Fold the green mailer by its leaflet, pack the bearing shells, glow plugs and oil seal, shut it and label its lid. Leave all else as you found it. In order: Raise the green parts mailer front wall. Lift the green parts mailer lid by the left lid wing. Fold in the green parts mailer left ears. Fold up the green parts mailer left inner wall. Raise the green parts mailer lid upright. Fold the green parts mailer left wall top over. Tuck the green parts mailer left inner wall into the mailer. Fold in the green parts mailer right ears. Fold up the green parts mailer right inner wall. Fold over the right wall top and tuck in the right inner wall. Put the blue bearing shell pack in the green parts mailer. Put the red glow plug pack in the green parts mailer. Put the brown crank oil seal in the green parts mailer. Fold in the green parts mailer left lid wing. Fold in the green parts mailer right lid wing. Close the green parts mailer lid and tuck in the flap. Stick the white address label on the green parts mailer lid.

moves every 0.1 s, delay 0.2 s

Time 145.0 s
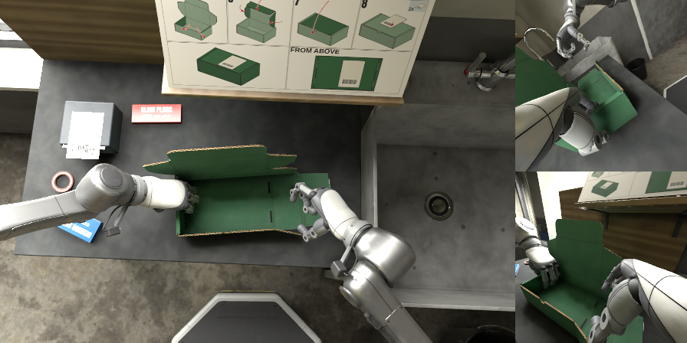C578 R524740280444583499478487597031t514517624i516581624m506548580r489543571e599717179 L455765287507600501400507497003t517458632i526439635m506439634r490439630e376658253

R517515526491510503500 Lt504466483
R510520532494507501500 Lt504467483r500503499
R503523535497504500500t500501500 Lt504466483
R500522534t500499500i500499500 Lt504466483r500504499
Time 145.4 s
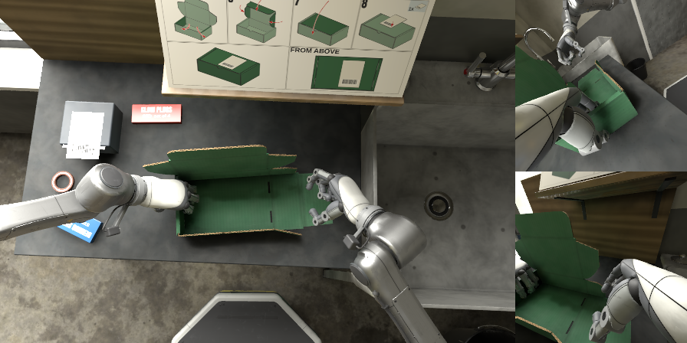C578 R531745289438579496493499600024t515522622i517578624m506548580r489543572e598717183 L455765287507600501400507497003t517458632i528439635m506439634r489438630e376658253

R499520530t500509498i501490497m500500498r500500498 Lt504466483
R498516524t500501500i500501500m500499500r500500499 Lt504466483
R499512517i500502500 Lt504466483
R499506509m500500501r500500501 Lt504466483
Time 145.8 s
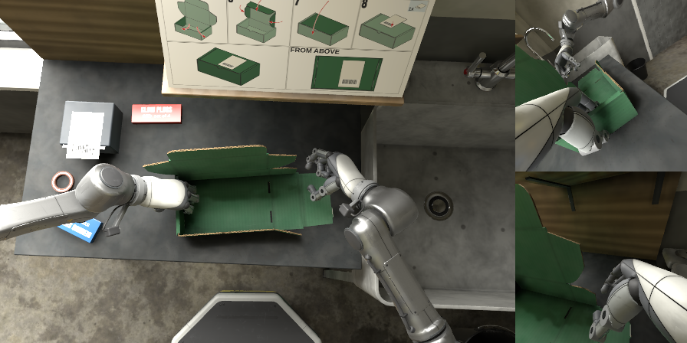C578 R532754303438578496495501600018t516526622i518573622m507547579r489543571e594717195 L455765287507600501400507497003t517458632i528439635m506439634r489439631e376658253

Lt504466483
Lt504466483
Lt504466483
R500503500 Lt504466483
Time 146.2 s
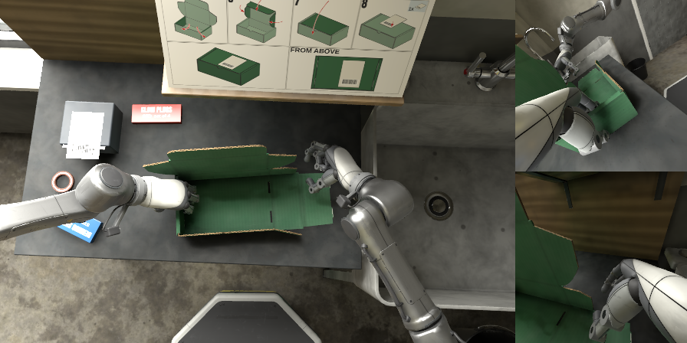C578 R531756306439579496495501600022t515524622i517577623m507547580r489543571e592717199 L455765287507600501400507497003t517458632i528439635m506439634r489439631e376658253

R500513502500499500500 Lt504466483
R498521504 Lt504466483
R491523502500498500500 Lt504466483
R483520499 Lt504466483
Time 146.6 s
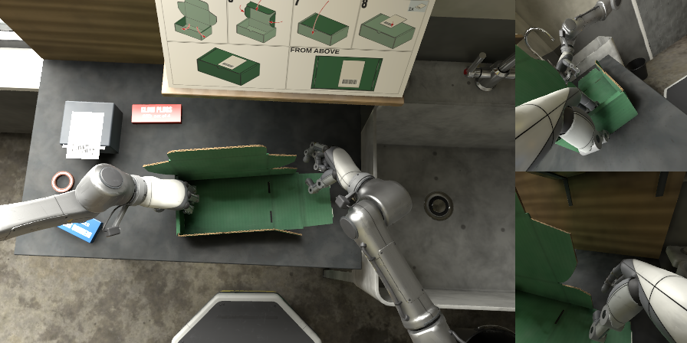C578 R531760307439579496494501600022t515524622i517577623m507547580r489543571e591717199 L455765287507600501400507497003t517458632i529439635m506439634r489439631e376658253

R479512496 Lt504466483
R480504492 Lt504466483
R487502483 Lt504466483
R493502475 Lt504466483
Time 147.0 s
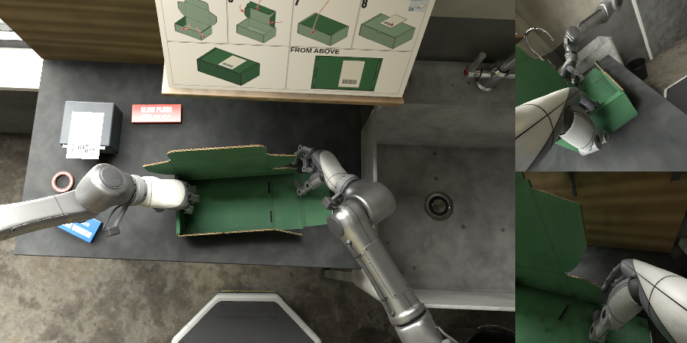C578 R524767306439579495493501600022t515524622i517577623m507547580r489543571e586719201 L455765287507600501400507497003t517458632i529439635m506439634r489439631e376658253

R494501471 Lt504466483
R490500471 Lt504466483
R482499474 Lt504466483
R476498480 Lt504466483
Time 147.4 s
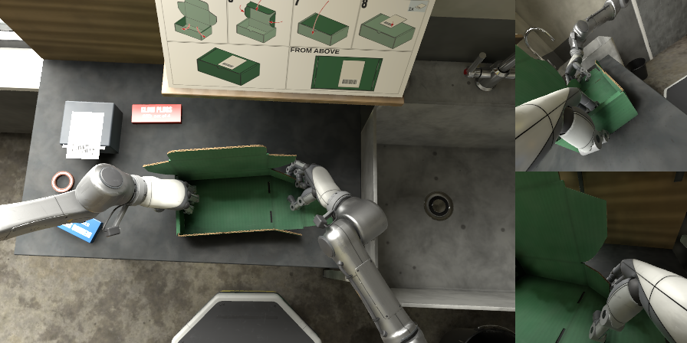C578 R520768296439579495493501600023t515524622i517578623m507547580r489543571e584722192 L455765287507600501400507497003t517458632i529439635m506439634r489439631e376658253

R472498488i500498500 Lt504466483
R471498496 Lt504466483
R473499502 Lt504466483
R483498503 Lt504466483
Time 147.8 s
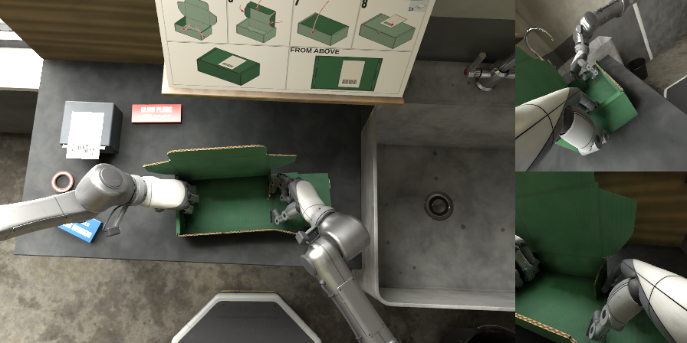C578 R511767289439579495493501600023t515524622i517578623m507547580r489543571e577725185 L455765287507600501400507497003t517458632i529439635m506439634r489439631e376658253

R504496496 Lt504466483
R524494490 Lt504466483
R542496489 Lt504467483
R551499489i500501500 Lt504467483
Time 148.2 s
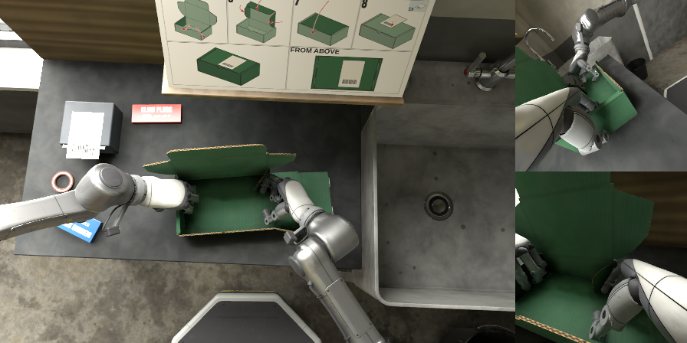C578 R507766289439579495493501600022t515524622i517577623m507547580r489543571e573726185 L455765287507600501400507497003t517458632i529439635m506439634r489439631e376658253

R553501484 Lt504467483
R545502476 Lt504466483
R524503467 Lt504466483
R502503466 Lt504466483
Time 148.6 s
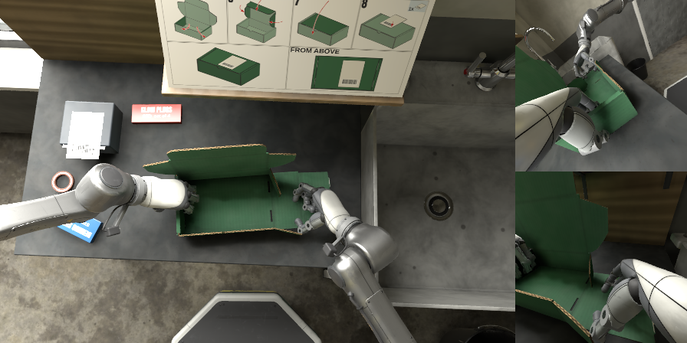C578 R527766282439579495493500600022t515524622i517577623m507547580r489543571e589722178 L455765287507600501400507497003t517458632i529439635m506439634r489439631e376658252

R484504480 Lt504466483
R476503498 Lt504466483
R482502513 Lt504466482
R490502521 Lt504466483
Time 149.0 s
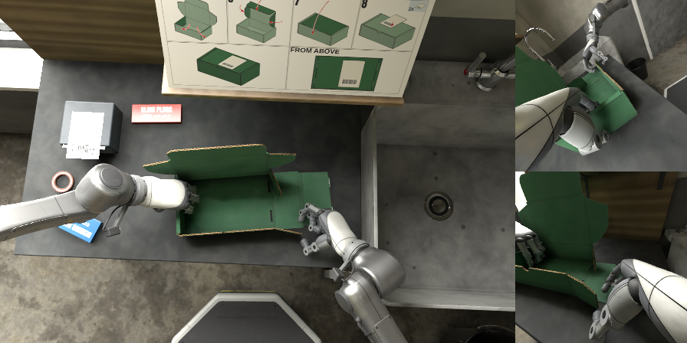C578 R527767271439579496493500600022t515524622i517578623m507547580r489543571e592720166 L455765287507600501400507496003t517458632i529439635m506439634r489439631e376658253

R493502524 Lt504467483
R491500525 Lt504467483
R488499525t500501500 Lt504466483
R484499522 Lt504466483
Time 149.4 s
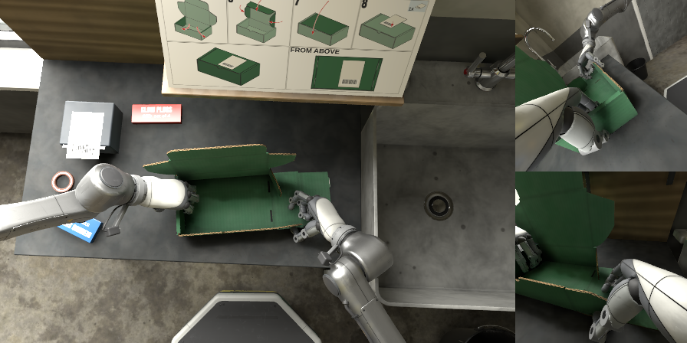C578 R522768280439579495493501600023t515523622i517578623m507547580r489543571e587723174 L455765287507600501400507497003t517458632i529439635m506439634r489439631e376658253

R479498516 Lt504466483
R475497510 Lt504466483
R473498504t501503499 Lt504466483
R472499499t500499499i500503500 Lt504466483
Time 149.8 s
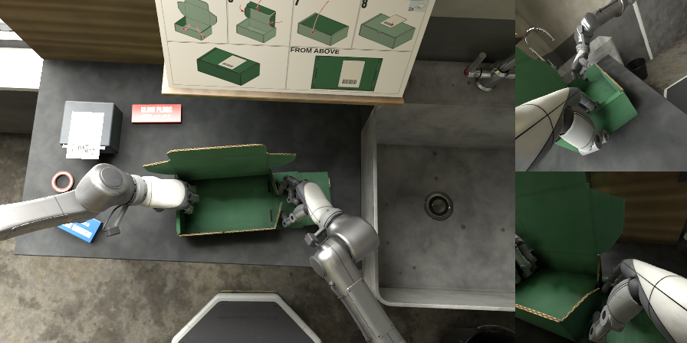C578 R514767289439579495493501600024t515522623i517578623m507547580r489543571e581724184 L455765287507600501400507497003t517458632i529439635m506439634r489439631e376658253

R472501496t499495500i499507500 Lt504466483
R472502496i499507500e483504501 Lt504466483
R475501496t499494501i499506501e490502504 Lt504466483
R481500498 Lt504466483
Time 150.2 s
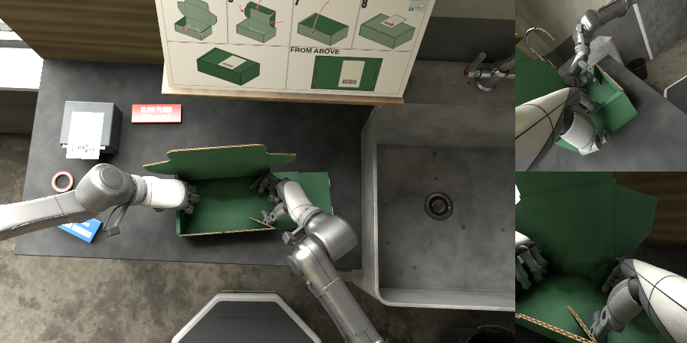C578 R503767289439579495493501600027t515522622i516582623m507547580r489543571e572726185 L455765287507600501400507497003t517458632i529439635m506439634r489439631e376658253

R490500499t499496500 Lt504466483
Lt504466483
Ri500500499 Lt504466482
Rt499495500 Lt504466482
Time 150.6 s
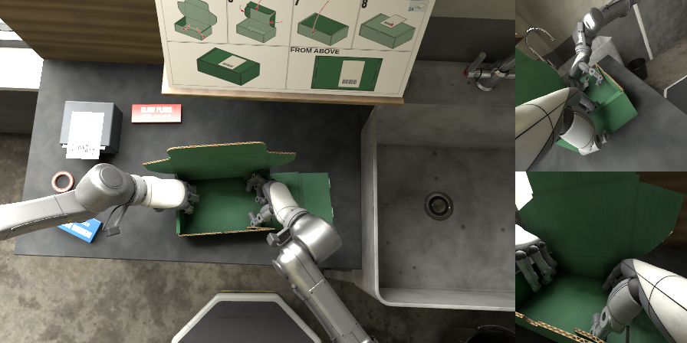C578 R497767289439579495493501600030t515520622i516585624m507547580r489543571e568727186 L455765287507600501400507497003t517458632i529439635m506439634r489439631e376658253

Ri500499499 Lt504466483
Lt504466483
R504500499t500499500i501497500 Lt504466483
R515497500t501503500i501495500 Lt504466483
R530495501 Lt504467482
R543494503i500497500 Lt504467482
R548494504501498500500t500501500 Lt504467482
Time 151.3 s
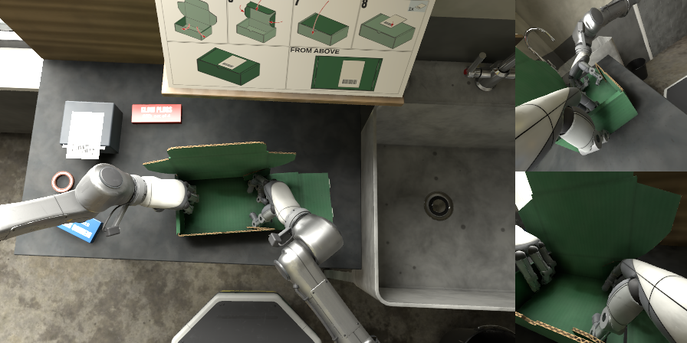C578 R499767289439579495493501600028t515520622i517581623m507547580r489543571e570727186 L455765287507600501400507497003t517458632i529439635m506439634r489439631e376658253

R545494504503494497500t500501500 Lt504467483
R537493504505490495500t500507499i501493498m500500499r500500499 Lt504467483
R526492503507486494500t500501500i500501500m501500500r501500500 Lt504467483
R518492502508485493500i500501501m500500501 Lt504467483
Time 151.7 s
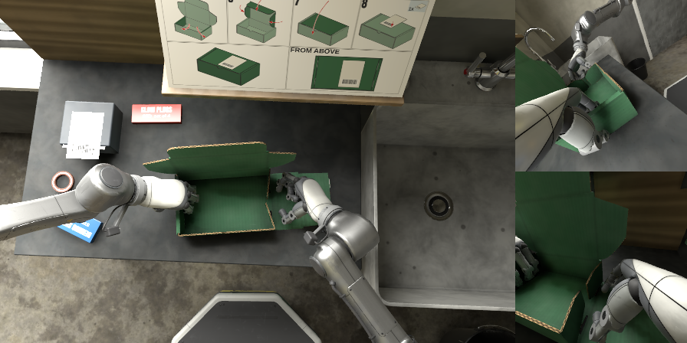C578 R517765290440580495489499599023t515523622i517578623m507547580r489543571e587722187 L455765287507600501400507497003t517458632i529439635m506439634r489439631e376658253

R514492501508485493500m500500501 Lt504467483
R513492501508485493500i500501500 Lt504467483
R513492501508484493500r499500500 Lt504467483
R513492501508484493500 Lt504467483
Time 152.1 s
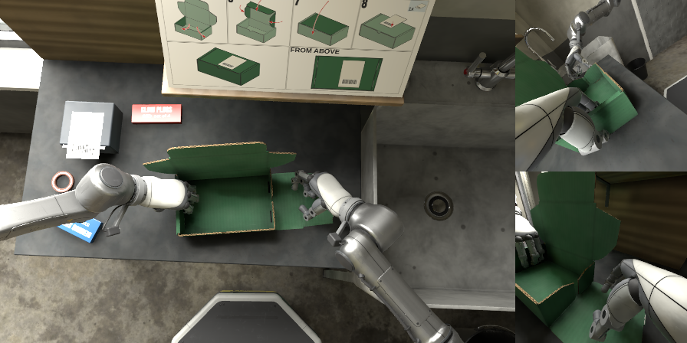C578 R527762290450587493469490594022t515524622i517577624m507547580r490543571e602713194 L455765287507600501400507497003t517458632i529439635m506439634r489439631e376658253

R513491501508485493500 Lt504467483
R512492500508485493500 Lt504467483
R511494500507484494500 Lt504467483
R511495501507484495500 Lt504467483
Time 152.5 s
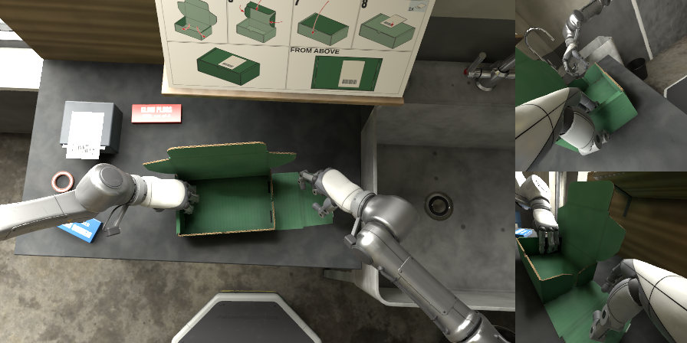C578 R533759291462592494447483583022t515524622i517578623m507547580r489543571e613703201 L455765287507600501400507497003t517458632i529439635m506439634r489439631e376658253

R510497501507483496500 Lt504467483
R509499500507483497500 Lt504467483
R508500501506483498500 Lt504467483
R507501501505482499500 Lt504467483
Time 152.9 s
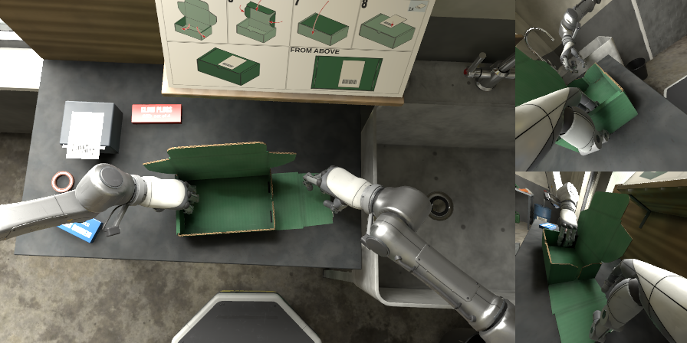C578 R538757291471596497427480565022t515524622i517578623m507547580r489543571e621692209 L455765287507600501400507497003t517458632i529439635m506439634r489439631e376658253

R506503500505481499500 Lt504467483
R505503500505482500500 Lt504467483
R504503500504482501500 Lt504467483
R505504501504481501500 Lt504467483
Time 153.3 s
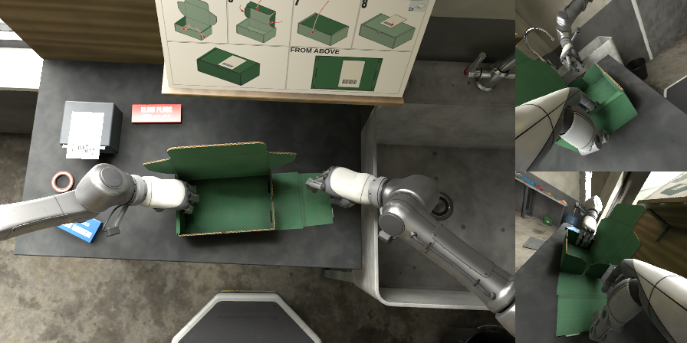C578 R541758291474597498412477542022t515524622i517578623m507547580r489543571e623685216 L455765287507600501400507497003t517458632i529439635m506439634r489439631e376658253

R505505500504481500500 Lt504467483
R504504500504482500500 Lt504467483
R504505500504482500500 Lt504467483
R503504500504484500500 Lt504467483
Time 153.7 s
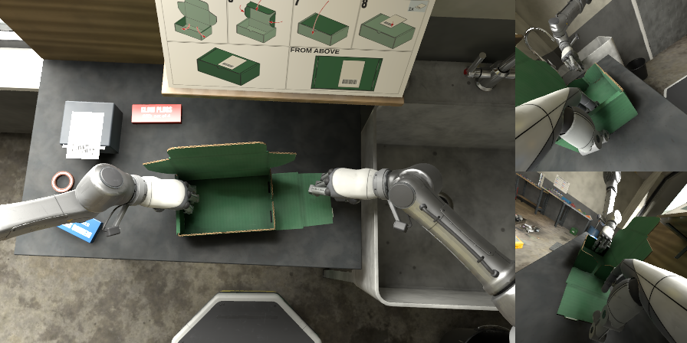C578 R544760291474596498405474515022t515524622i517578623m507547580r489543571e620685221 L455765287507600501400507497003t517458632i529439635m506439634r489439631e376658253

R502502501502491500500 Lt504467483
R501501500500497500500 Lt504467483
Lt504467483
Lt504467483
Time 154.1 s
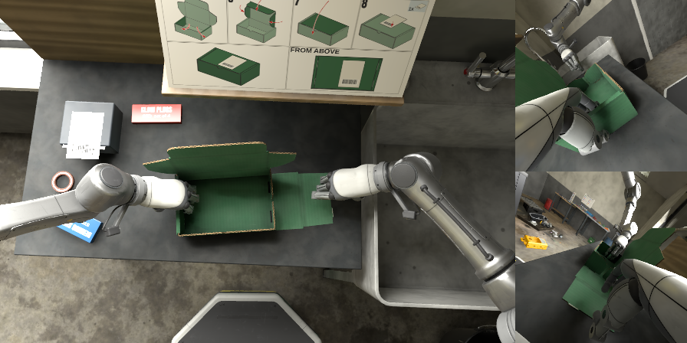C578 R545761291474596498404474494022t515524622i517578623m507547580r489543571e616686225 L455765287507600501400507497003t517458632i529439635m506439634r489439631e376658253

Lt504467483
Lt504467483
R499500500 Lt504467483
Lt504467483
Lt504467483
Lt504467483
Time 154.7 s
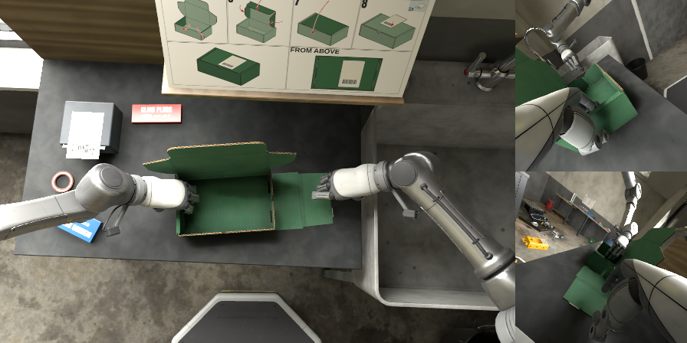C578 R545762291474596498404474493022t515524622i517578623m507547580r489543571e616687225 L455765287507600501400507497003t517458632i529439635m506439634r489439631e376658252

Lt504467483
Lt504467483
R498507500 Lt504467483
R496516499 Lt504467483
R495519499 Lt504467483
R495515499 Lt504467483
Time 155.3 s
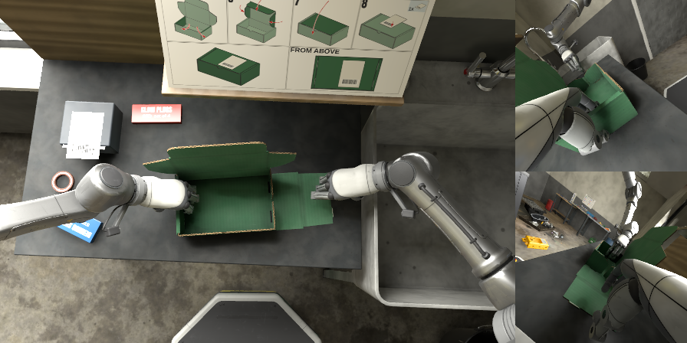C578 R545764292474596498404474493022t515524622i517578623m507547580r489543571e615687225 L455765287507600501400507497003t517458632i529439635m506439634r489439631e376658252

R495509499 Lt504467483
R495503499 Lt504467483
R495503499 Lt504467483
R494503499 Lt504467483
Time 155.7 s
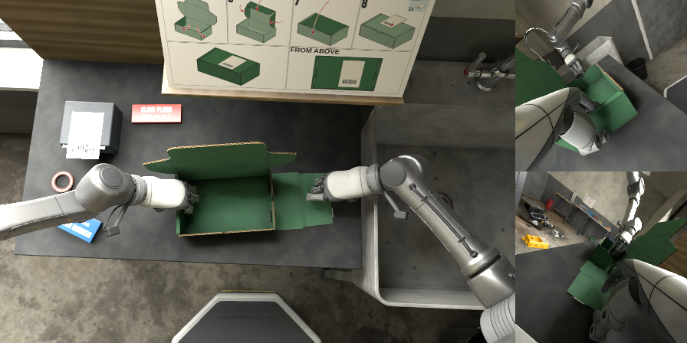C578 R543769291474597498404474493022t515524622i517578623m507547580r489543571e611690226 L455765287507600501400507497003t517458632i529439635m506439634r489439631e376658253

R494503499 Lt504467483
R494503499 Lt504467483
R494503499 Lt504467483
R495503499t501504501 Lt504466483
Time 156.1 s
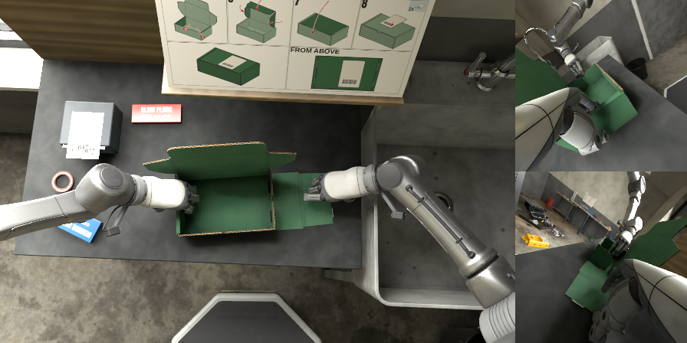C578 R541769291475597498403475493025t515521621i517578623m507547580r489543571e611691226 L455765287507600501400507497003t517458632i529439635m506439634r489439631e376658253

R496501499 Lt504466483
R496498499t501507501 Lt504466483
R496494499t501508501 Lt504466483
R495490499 Lt504466483
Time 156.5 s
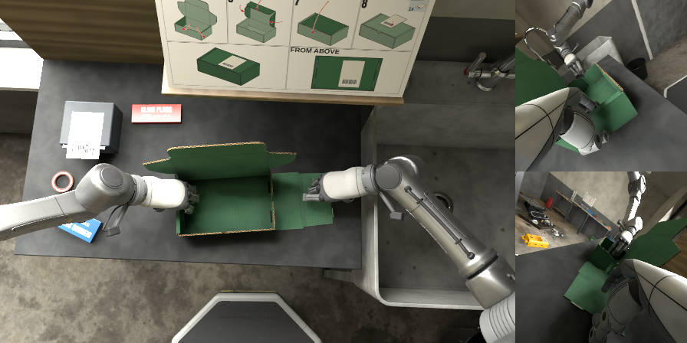C578 R541768291475597498403475494027t515519622i517578623m507547580r489543571e611691226 L455765287507600501400507497003t517458632i529439635m506439634r489439631e376658253

R493486499500500498500t502510499 Lt504466483
R491485499501500494500t502512498e505487509 Lt504466483
R488485499501499491500t503513498e504485512 Lt504466482
R486486499501499490500t503514497 Lt504466482
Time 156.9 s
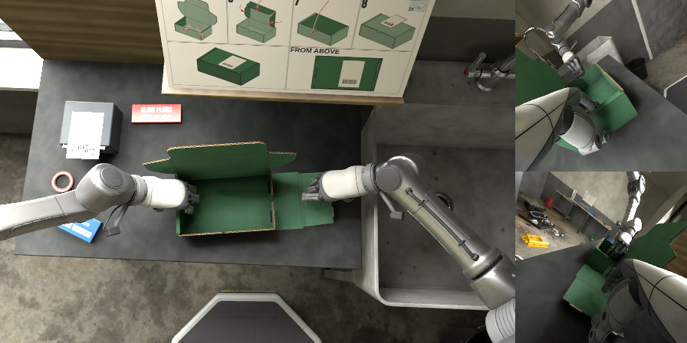C578 R540764291477597498403477494028t514518624i517578623m507547580r489543571e613689226 L455765287507600501400507497003t517458632i529439635m506439634r489439631e376658252

R483487499501500489500t503515497 Lt504466483
R480487498501500488500t503516497 Lt504466483
R476489497501499488500t503517497 Lt504466483
R474493497501499487500t503517497 Lt504466483
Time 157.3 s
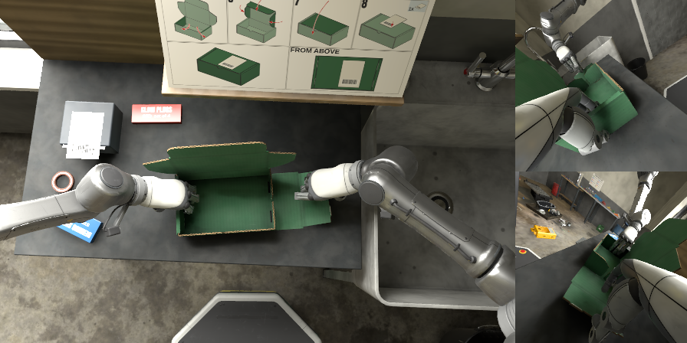C578 R537759291494600499400494494027t514519623i517578623m507547580r489543571e615683230 L455765287507600501400507497003t517458632i529439635m506439634r489439631e376658253

R472497496501499486500 Lt504466483
R471501496501499486500t503515498 Lt504466482
R479504496500500490500t502510500 Lt504466483
Rt501504501 Lt504466483
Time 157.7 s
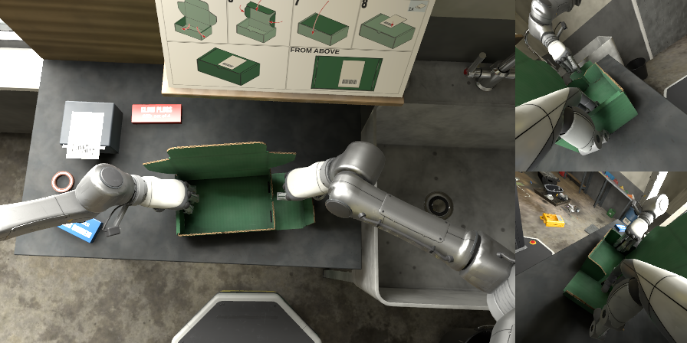C578 R528754291515599501401515493017t516530620i517578623m507547580r489543571e609680238 L455765287507600501400507497003t517458632i529439635m506439634r489439631e376658253

R507502498500500505500t500498502 Lt504467483
R519501499499500513500t499495503 Lt504467482
R527501500498500516500t499492504 Lt504467483
R530501501498500517500t498490504 Lt504467483
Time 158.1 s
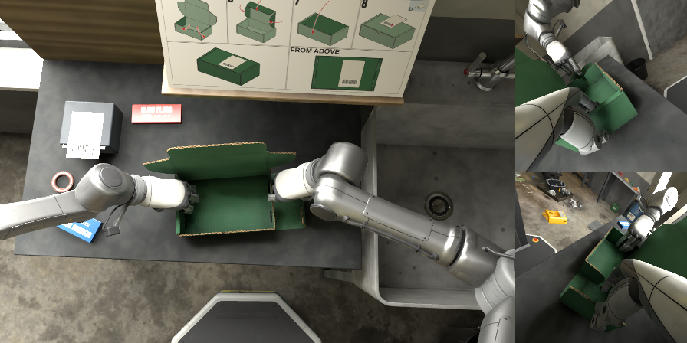C578 R526755291516599501402516493010t518536619i517578623m507547580r489543571e606681241 L455765287507600501400507497003t517458632i529439635m506439634r489439631e376658253

R529497502499500518500t498490504 Lt504467483
R529489503499501518500t499493502 Lt504466483
R525484502498501518500t500497500 Lt504466483
R519484501498500518500t500499499 Lt504467483
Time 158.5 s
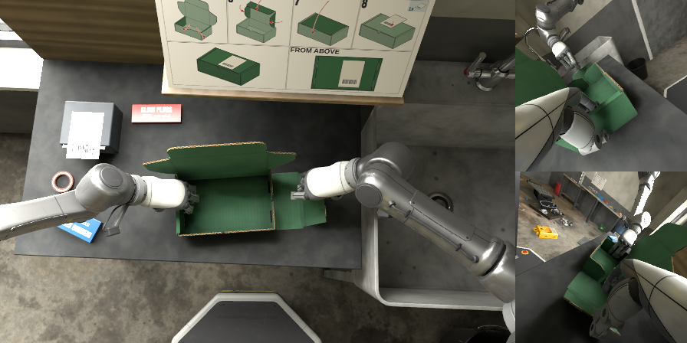C578 R535754291494600499400494492019t516527623i517578623m507547580r489543571e616680232 L455765287507600501400507497003t517458632i529439635m506439634r489439631e376658252

R511487501498500517500 Lt504467482
R505490500498500517500 Lt504466482
R502493499498500518500 Lt504466483
R501494500498500518500 Lt504467483
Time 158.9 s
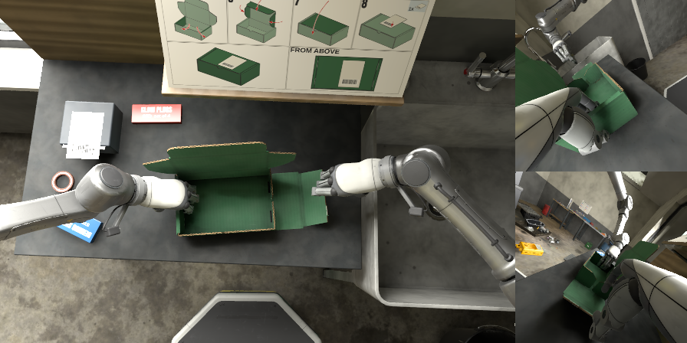C578 R543747291469595498405469494023t515524623i517578623m507547580r489543571e620681225 L455765287507600501400507497003t517458632i529439635m506439634r489439631e376658252

R500496500499500513500e493509499 Lt504467483
R499498499e496502502 Lt504466483
Re498500502 Lt504466483
Lt504466483
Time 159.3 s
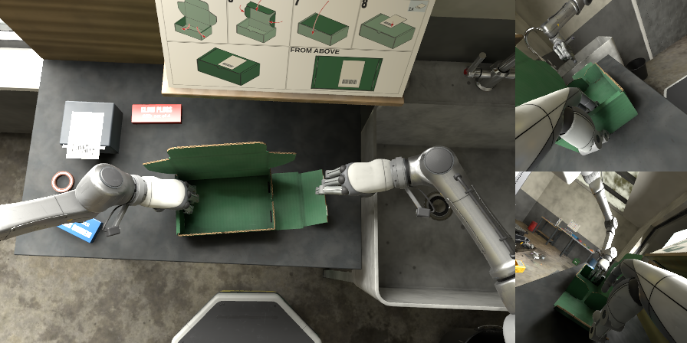C578 R542744291447585497416447494023t515523623i517578623m507547580r489543571e618686222 L455765287507600501400507497003t517458632i529439635m506439634r489439631e376658252

Lt504466482
Rt500499501i500502503m500500502 Lt504466482
Rt498493507i501511509m499502516r500499508 Lt504466482
Rt496480512i502524512m498517539r499503531 Lt504466483
Rt495472510i504526509m499551550r499534555 Lt504466483
Rt496476503i506518502m501555536r499564550 Lt504466482
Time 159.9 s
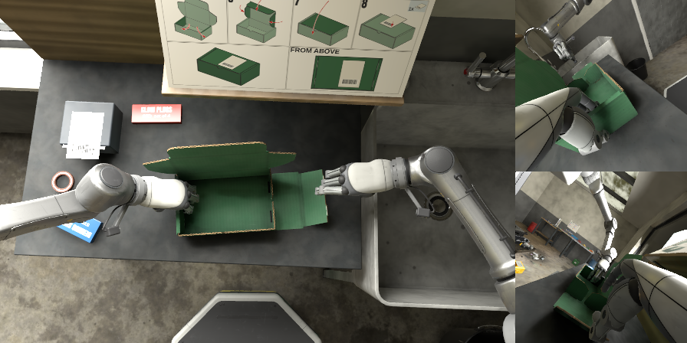C578 R542744291447585496416447494026t515522625i517582627m507547585r489543573e618686222 L455765287507600501400507497003t517458632i529439635m506439634r489439631e376658252

Ri506508500m502542514r501560527 Lt504466482
Rt499493498i504505499m501521501r501533506 Lt504466482
Rm500512500r501515498 Lt504466483
Rr500508499 Lt504466483
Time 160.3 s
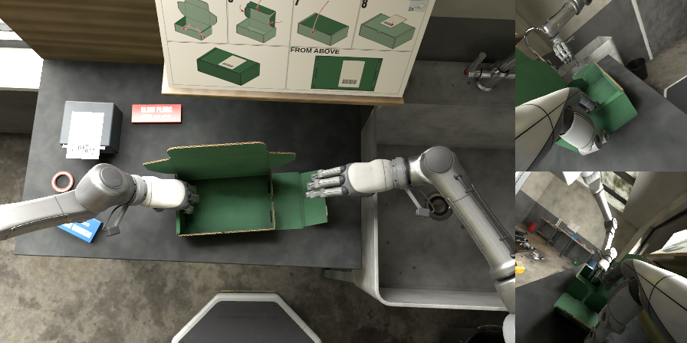C578 R542744291447585496416447494095t509493634i523609636m506601635r488597633e618686222 L455765287507600501400507497003t517458632i529439635m506439634r489439631e376658252

Ri500501500 Lt504466482
Lt504466482
Rr500501500e494509498 Lt504466482
R499500500e488520492 Lt504466483
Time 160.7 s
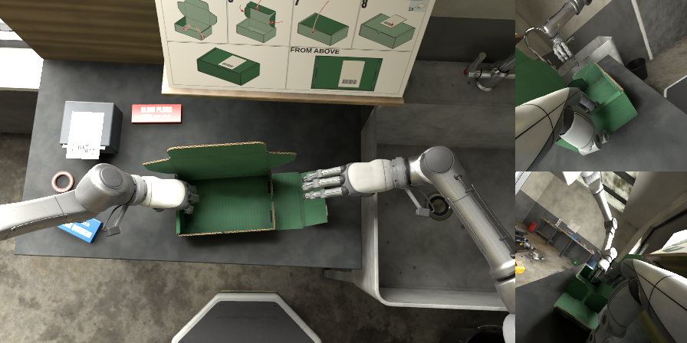C578 R542744291447585496416447494104t509490633i525612635m506613635r489612632e618686222 L455765287507600501400507497003t517458632i529439635m506439634r489439631e376658252

Re484526490 Lt504466483
Re481527489 Lt504466483
Re478527490 Lt504466482
Re482520494 Lt504466482
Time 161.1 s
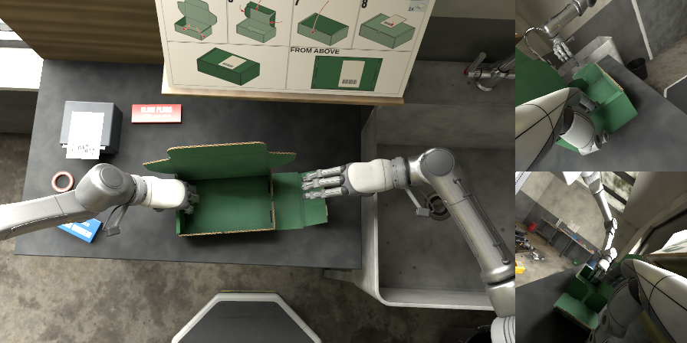C578 R542744291447585496416447494104t509490633i525611635m506613635r489613632e614693219 L455765287507600501400507497003t517458632i529439635m506439634r489439631e376658252

Lt504466482
Lt504466483
Lt504466483
Lt504466483
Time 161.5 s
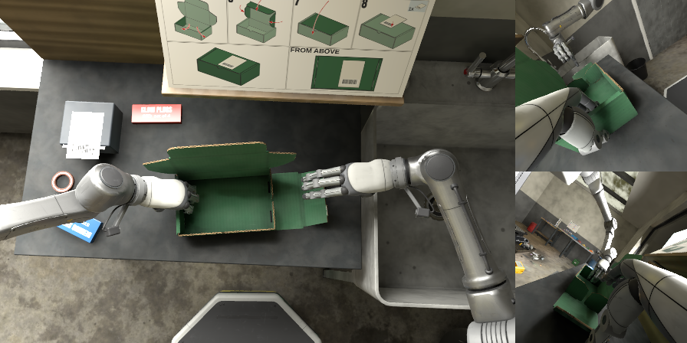C578 R542745291447585496416447494104t509490633i525611635m506613635r489613632e608701215 L455765287507600501400507497003t517458632i529439635m506439634r489439631e376658253

Lt504466482
R494503499499500504500 Lt504466482
R485508498499500509500 Lt504466482
R481518498499500508500 Lt504466483
R484528498500500504500 Lt504466483
